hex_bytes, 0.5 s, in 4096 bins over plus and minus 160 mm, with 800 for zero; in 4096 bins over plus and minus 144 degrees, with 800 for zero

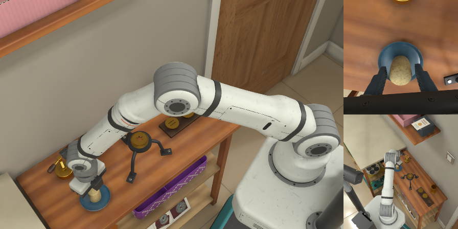R -243 1172 550, 0 100 0, 55 0 84, 52. Base. Camera 1221, 0 81 59, 100 -1 0

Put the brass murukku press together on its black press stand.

7FD80583F8008008008DB800800800
